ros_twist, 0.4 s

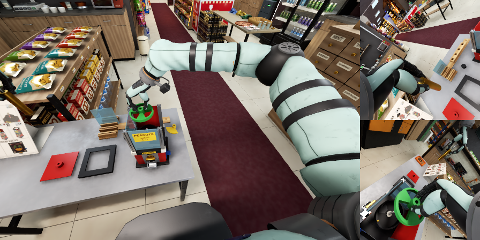R 479 51 331, 0 0 -100, 7 100 0, 14, tips 12 24 104, 18 51 106, 3 49 105. L 500 399 432, 0 0 -100, -97 26 0, 12, tips 13 -26 105, 18 -52 105, 3 -49 105. Base. Head -12 45. Camera 107 -14 670, 64 -15 -75, -21 -98 2

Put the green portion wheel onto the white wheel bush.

right_twist: {linear: {x: 0.002, y: 0.000, z: -0.166}, angular: {x: -0.01, y: -0.02, z: -0.02}}
right_gripper: {position: 0.000}
right_thumb: {thumb_x: 0.000, thumb_y: 0.000, thumb_z: 0.000}
right_index: {index_x: 0.001, index_y: -0.003, index_z: -0.003}
right_middle: {middle_x: 0.000, middle_y: 0.000, middle_z: 0.000}
left_twist: {linear: {x: 0.001, y: 0.000, z: 0.000}, angular: {x: 0.00, y: 0.00, z: 0.00}}
left_gripper: {position: 0.000}
left_thumb: {thumb_x: 0.000, thumb_y: 0.000, thumb_z: 0.000}
left_index: {index_x: 0.000, index_y: 0.000, index_z: 0.000}
left_middle: {middle_x: 0.000, middle_y: 0.000, middle_z: 0.000}
cmd_vel: {linear: {x: 0.000, y: 0.000}, angular: {z: 0.000}}
head: {pan: 0.00, tilt: 0.00}
